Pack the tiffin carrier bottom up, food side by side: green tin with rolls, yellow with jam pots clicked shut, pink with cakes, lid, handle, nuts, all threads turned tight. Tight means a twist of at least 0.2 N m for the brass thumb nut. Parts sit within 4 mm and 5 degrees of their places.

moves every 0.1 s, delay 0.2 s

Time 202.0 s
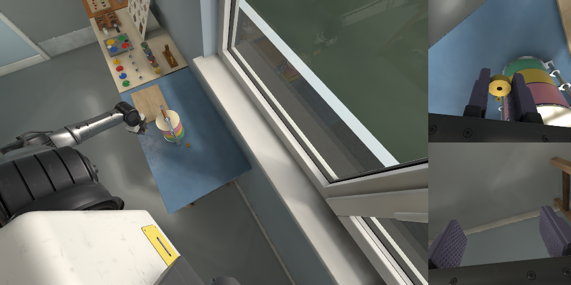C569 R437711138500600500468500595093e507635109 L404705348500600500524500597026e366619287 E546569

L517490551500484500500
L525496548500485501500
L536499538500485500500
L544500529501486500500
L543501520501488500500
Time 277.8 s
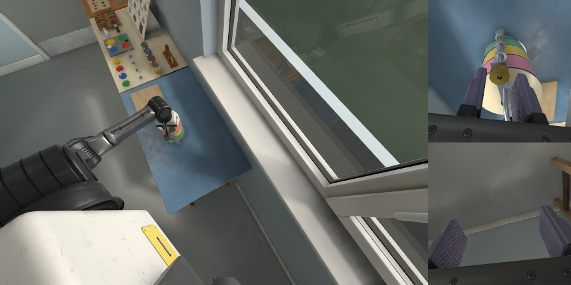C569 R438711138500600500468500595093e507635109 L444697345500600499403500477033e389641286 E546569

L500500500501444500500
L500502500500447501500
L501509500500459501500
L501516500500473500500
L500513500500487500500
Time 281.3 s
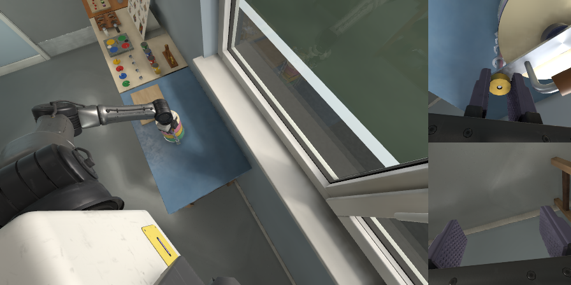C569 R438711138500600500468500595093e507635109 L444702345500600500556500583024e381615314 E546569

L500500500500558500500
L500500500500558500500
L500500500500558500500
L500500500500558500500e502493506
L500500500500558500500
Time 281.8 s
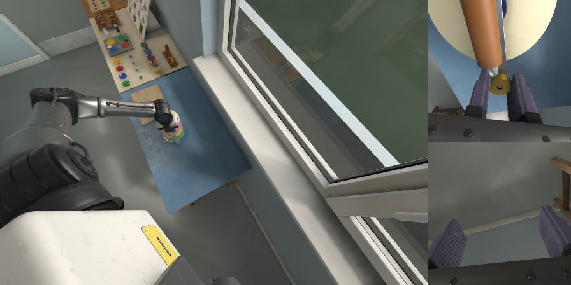C569 R438711138500600500468500595093e507635109 L444702345500600500600500494024e383608320 E546569

L500500500500559500500
L500500500500555500500
L500499500500535500500
L500499500500514500500
hold
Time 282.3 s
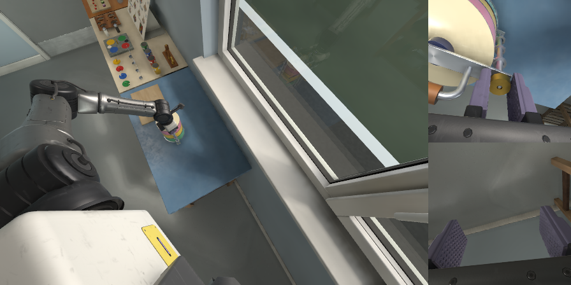C569 R438712138500600500468500595093e507635109 L444702345500600500555500417024e384605323 E546569

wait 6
L500499500500500500510
L500499500500500500507
hold
hold
hold
hold
L500495500500495500500
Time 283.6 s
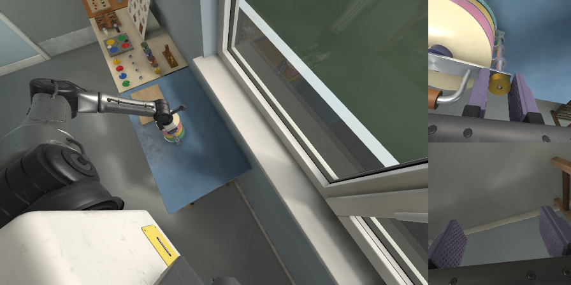C569 R438711138500600500468500595093e507635109 L444702345500600500553500415031e384605324 E546569

L500487500500487500500
L499485500500474500500
L499491500500458500500
L500498499500447500500
L501500500500443500500
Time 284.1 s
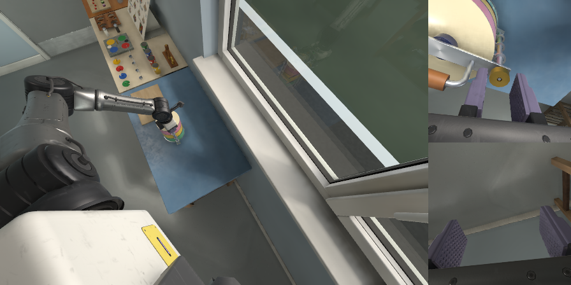C569 R437712138500600500468500595093e507635109 L444697345500600500574501432031e382602324 E546569

L500500500500443500500
L500500500500443500500e496510490
L500501500500443500500
L500501500500443500500
L500500501500442500500
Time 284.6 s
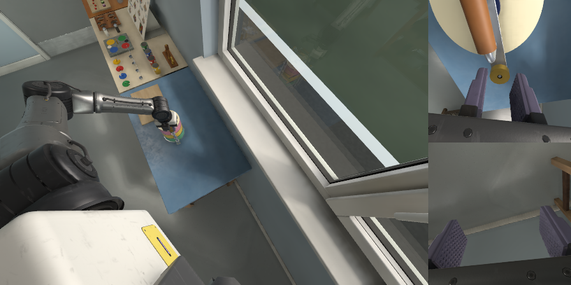C569 R437711138500600500468500595093e507635109 L444697345500600500599500517031e381605321 E546569

L500500500500442500500
L500500499500443500500
L500500499500443500500e497517484
L500500500500443500500
L500501500500443500500
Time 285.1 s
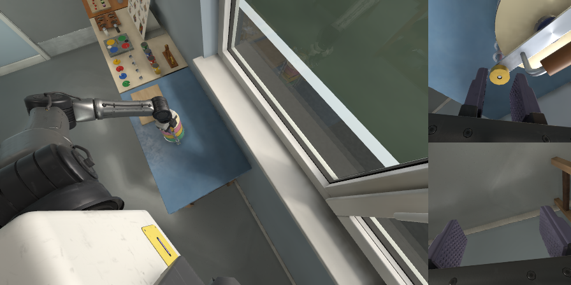C569 R438712138500600500468500595093e507635109 L444697345500600500526500596031e379613313 E546569

L500500501500443501500
L500500500500443501500
L501500500500442500500
L501500499500442500500e506526474
L500500500500443500500
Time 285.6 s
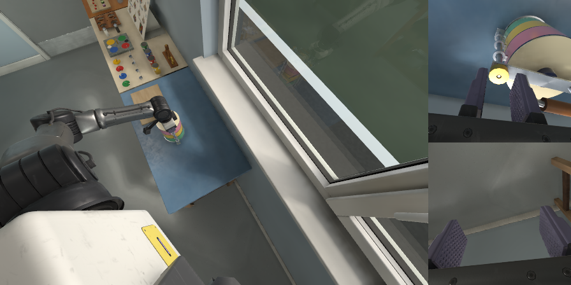C569 R438711138500600500468500595093e507635109 L444697345500600500431500572031e380623304 E546569

L500501500500443500500
L500501500500443501500
L500500500500443501500
L500500500501443500500
L500500500501443500500
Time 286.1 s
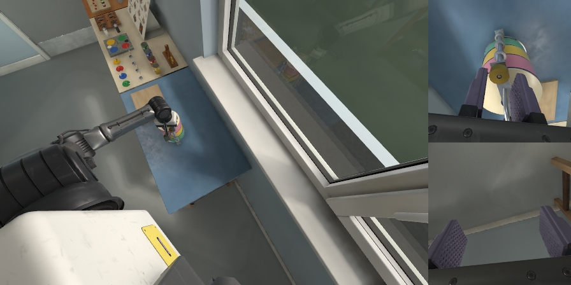C569 R437712138500600500468500595093e507635109 L444697345500600499401500488031e384635293 E546569

L501500500500443500500
L501500500500443500500
L500505500500455500500
L500514500500477501500
L500515501
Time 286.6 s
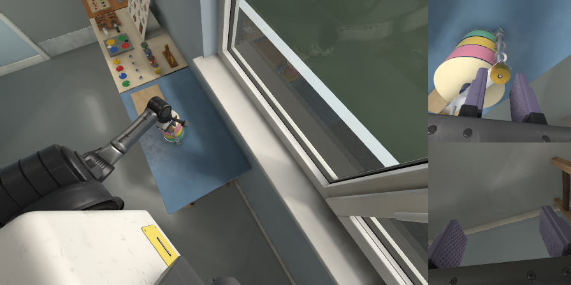C569 R438712138500600500468500595093e507635109 L444697345501600500468500405031e399650277 E546569

L500508500
hold
hold
L500500500500500500496
hold
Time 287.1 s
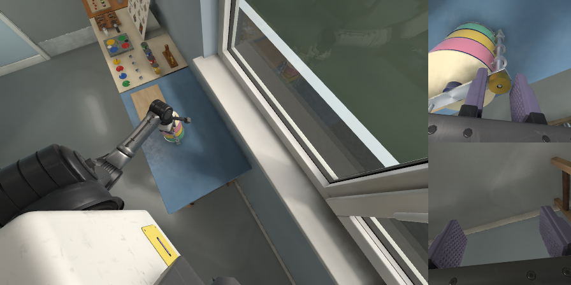C569 R438712138500600500468500595093e507635109 L444702345500600500479500402031e401651276 E546569

hold
hold
L500500500500500500496
hold
L500500500500500500496
hold
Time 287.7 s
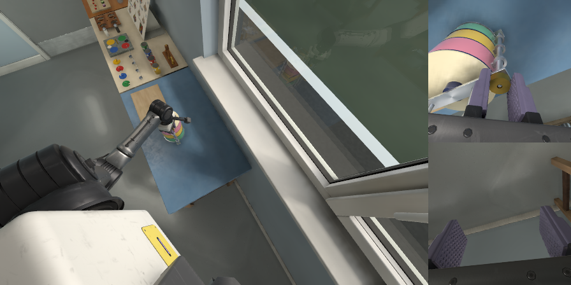C569 R438712138500600500468500595093e507635109 L444702345500600500479500402024e401651276 E546569

L500500500500513500500
L500500500500535500500
L500500500500552500500e471479523
L500500500500557500500
L500500500500558500500
L500500500500558500500
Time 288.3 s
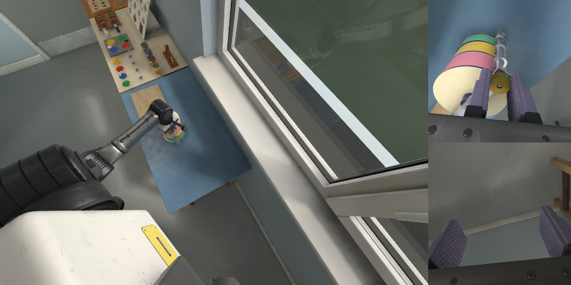C569 R437712138500600500468500595093e507635109 L444702345500600500425500434024e392643284 E546569

L500500500500558500500
L500500500500558500500
L500500500500558500500
L500500500500558500500
L500500500500558500500
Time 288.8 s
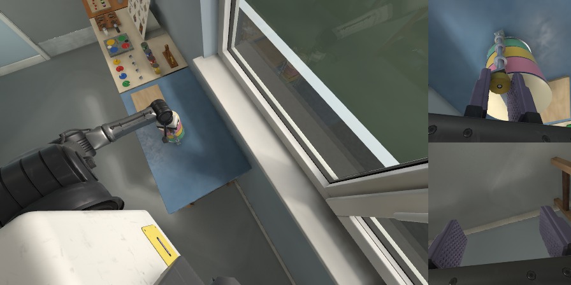C569 R438712138500600500468500595093e507635109 L444702345500600500405500531024e383630298 E546569

L500500500500558500500
L500500500500558500500
L500500500500558500500
L500500500500558500500
L500500500501558500500
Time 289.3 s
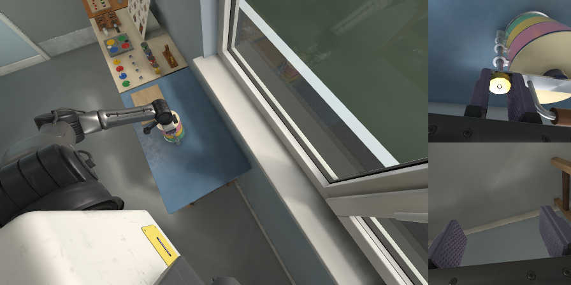C569 R438712138500600500468500595093e507635109 L444702345500600500479501598024e380619310 E546569

L500500500501558500500
L500500500500558500500
L500499500500558500500
L500499500501558500500
L500499500501558500500
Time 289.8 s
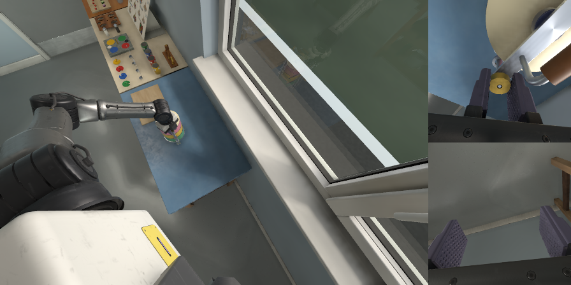C569 R438712138500600500468500595093e507635109 L444702345500600500566500575024e381612317 E546569

L500499500500558500500
L500499500500558500500
L500499500500558500500
L500499500500558500500
L500499500500558500500
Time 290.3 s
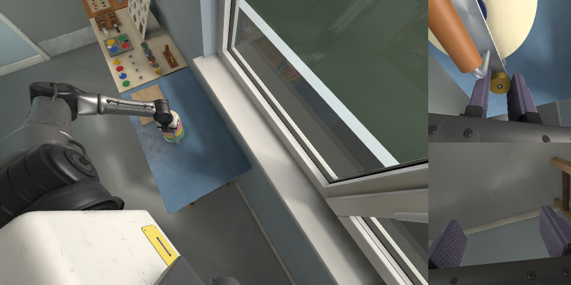C569 R438712138500600500468500595093e507635109 L444702345500600500598500480024e383606322 E546569

L500499500500546500500
L500499500500524500500
hold
hold
L500499500500501500510
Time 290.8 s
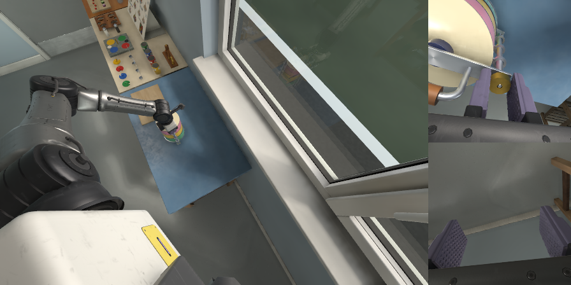C569 R438712138500600500468500595093e507635109 L444702345500600500561500420024e385604325 E546569

L500499500500501500509
hold
hold
L500499500500498500500
L500492500500492500500
L500485500500483500500
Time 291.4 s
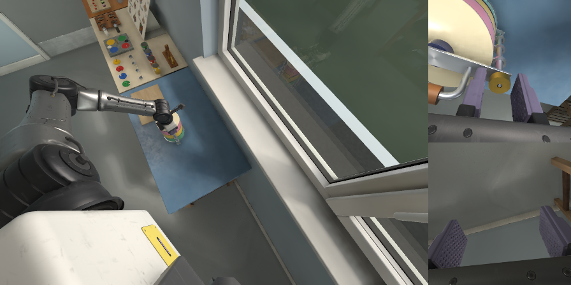C569 R438712138500600500468500595093e507635109 L444702345500600500560500420034e384603325 E546569

L500487501500471500500e494496498
L500495501500461500500
L500500499500457500500
L500500499500456500500
L500500500500455500500
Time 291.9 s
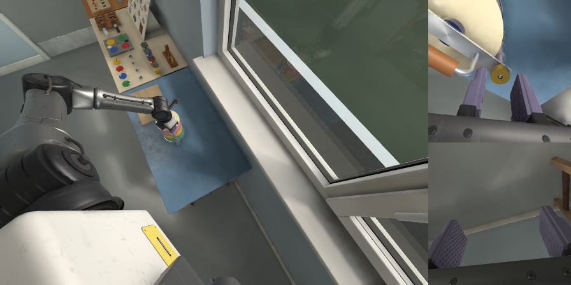C569 R438711138500600500468500595093e507635109 L444697345500600500590500456033e382602324 E546569

L500501500500455500500
L500500500500456500500
L500501500500457500500
L500508500500465500500
L500516499500476500500
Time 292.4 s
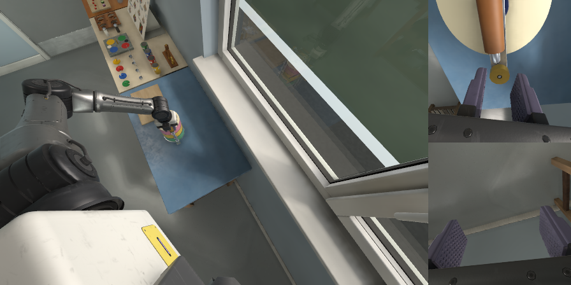C569 R438711138500600500468500595093e507635109 L444697345500600500594500533033e381604322 E546569

L500513499500487500500
hold
L500500501
L500500501500501500496
hold
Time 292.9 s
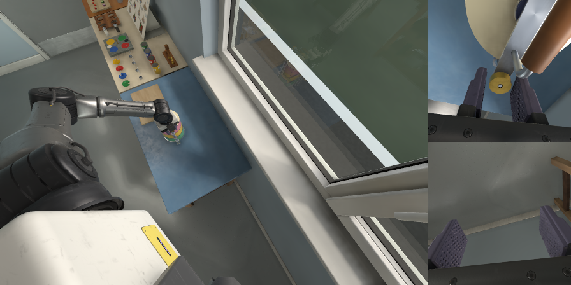C569 R437711138500600500468500595093e507635109 L444701345500600500580500561033e382609319 E546569

L500500500
hold
L500500500500500500496
hold
L500500500500500500496
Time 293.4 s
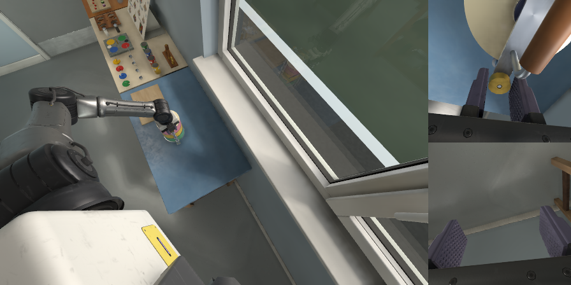C569 R438711138500600500468500595093e507635109 L444701345500600500580500560026e382609319 E546569

hold
L500500500500503500496
L500500500500521500500
L500500500500539500500
L500500500500532500500
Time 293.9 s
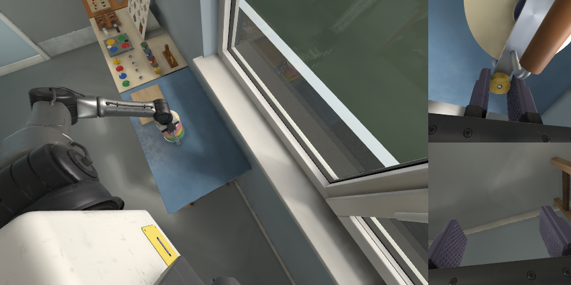C569 R438711138500600500468500595093e507635109 L444702345500600500582500557024e382608320 E546569

hold
L500500500500503500500
hold
L500500500500501500506
L500500500500500500510
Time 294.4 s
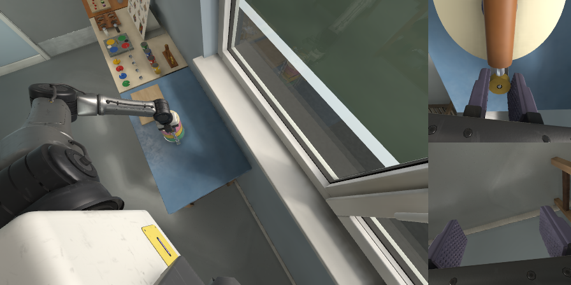C569 R438711138500600500468500595093e507635109 L444702346500600500597500525026e383607321 E546569

L500500500500500500505
hold
hold
hold
hold
L500498500
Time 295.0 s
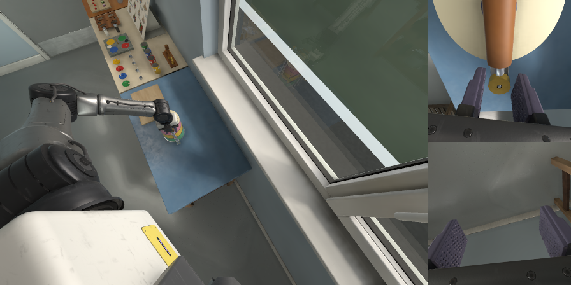C569 R438711138500600500468500595093e507635109 L444702346500600500597500525036e383607321 E546569

L500487500
L500476500
L500467500
L500465500
L500468500
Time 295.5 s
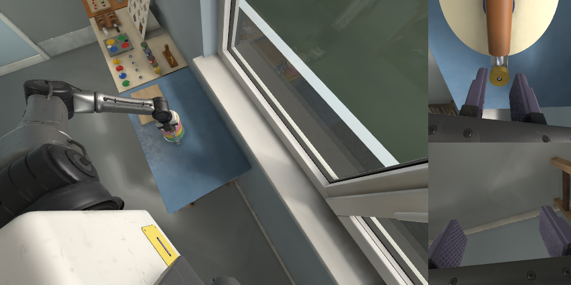C569 R437711138500600500468500595093e507635109 L444695345500600500597500525031e381600323 E546569

L500476500
L500487500
hold
hold
hold
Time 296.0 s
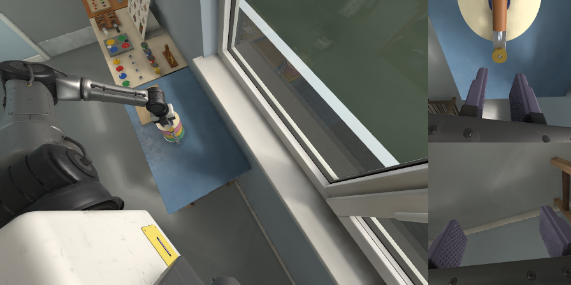C569 R438711138500600500468500595093e507635109 L444683345500600500597500525031e379591326 E546569

hold
hold
L500501500
hold
hold
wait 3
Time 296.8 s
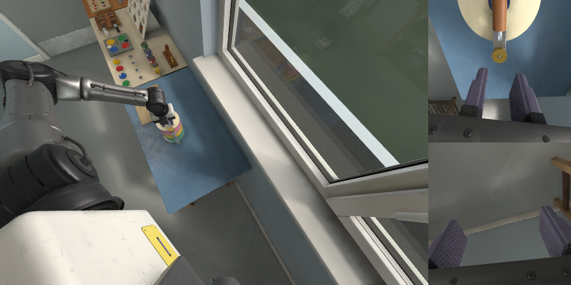C569 R438711138500600500468500595093e507635109 L444683345500600500597500525031e379592326 E546569

hold
hold
hold
hold
hold
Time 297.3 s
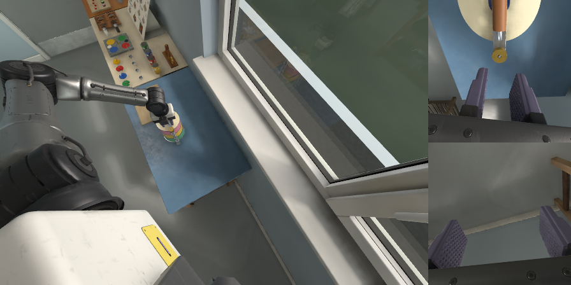C569 R438711138500600500468500595093e507635109 L444683345500600500597500525031e379592326 E546569

done
